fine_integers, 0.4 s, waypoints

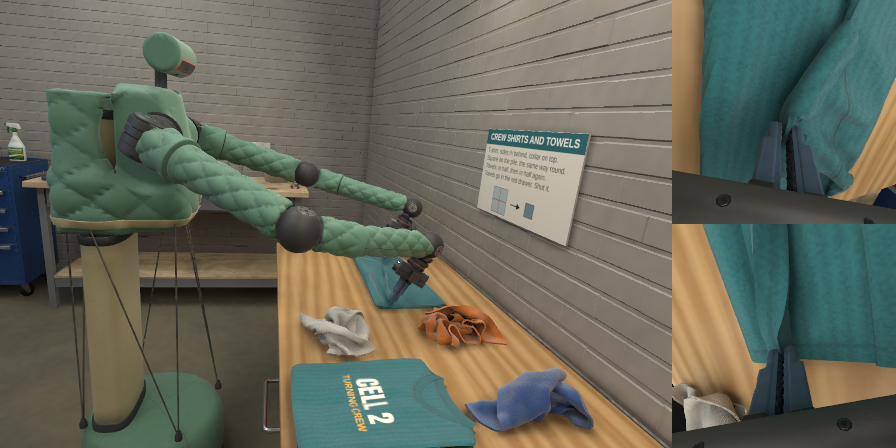R 856 -309 839, -49 0 -87, 87 0 -49, 3. L 973 180 853, -44 0 -90, -90 0 44, 7. Base. Camera 443 -1503 1387, 16 96 -24, 99 -15 7
85601,-30931,83873,-19415,-19303,5001,303,97348,18026,85337,19647,-19739,-4556,687,0,0,0

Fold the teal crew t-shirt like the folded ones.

85677,-30974,83652,-19345,-19229,5126,0,97569,17984,84519,19615,-19742,-4565,782,-2,-3,0
